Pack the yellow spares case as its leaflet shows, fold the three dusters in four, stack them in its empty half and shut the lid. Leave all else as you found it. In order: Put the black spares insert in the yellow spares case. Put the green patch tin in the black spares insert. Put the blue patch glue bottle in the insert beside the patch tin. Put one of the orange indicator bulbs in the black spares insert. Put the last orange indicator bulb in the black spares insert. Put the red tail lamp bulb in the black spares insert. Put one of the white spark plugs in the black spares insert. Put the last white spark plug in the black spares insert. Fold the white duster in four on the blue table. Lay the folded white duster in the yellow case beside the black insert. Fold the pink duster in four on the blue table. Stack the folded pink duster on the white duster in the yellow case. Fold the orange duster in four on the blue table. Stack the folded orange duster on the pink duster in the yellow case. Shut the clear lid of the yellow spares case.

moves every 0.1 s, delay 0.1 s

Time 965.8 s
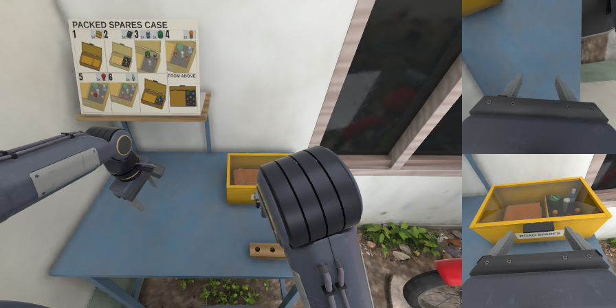C542 R536642358502550587600499498106e518541281 L436617338504599514470515406068e419534257 E500541

R501496487
R501496487
R500497492
hold
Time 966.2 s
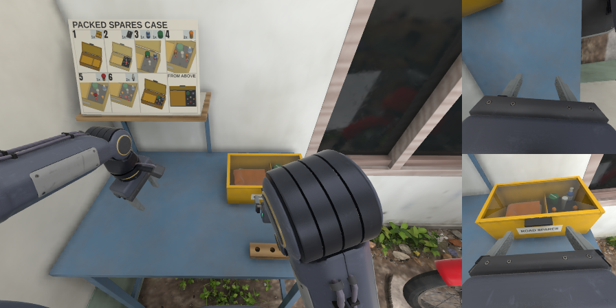C542 R536641354502550586600499498110e519539278 L436617338504599514470515406068e419534257 E500541

R501500499
hold
hold
R502496498499500501500
